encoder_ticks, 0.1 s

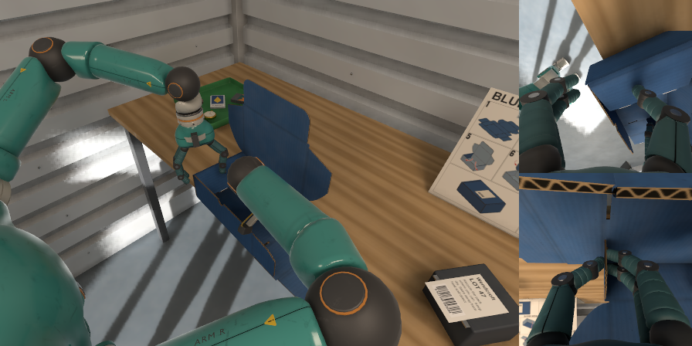R joints 135 64 -94 113 77 -72 -8, 581 -117 844, 46 0 -89, 0 100 -1, 0, tips 0 -7 145, 12 7 146, -12 6 146. L joints 145 65 -99 100 -64 77 30, 524 114 889, 2 -10 -99, 86 -50 7, 76, tips 0 48 145, 12 -46 147, -12 -45 147. Torso joints 305. Base. Camera 198 -435 1424, 52 55 -65, 73 -69 0
3582,2779,977,3331,2923,1227,1952,0,0,-7,145,12,7,146,-12,6,146,3695,2787,920,3188,1318,2923,2394,76,0,48,145,12,-46,147,-12,-45,147,305,0,0,2048

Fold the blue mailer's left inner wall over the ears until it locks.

3573,2776,971,3328,2922,1232,1950,0,0,14,132,12,-10,137,-12,-10,138,3697,2758,914,3159,1306,2965,2301,73,0,45,145,12,-43,146,-12,-42,147,305,0,0,2048
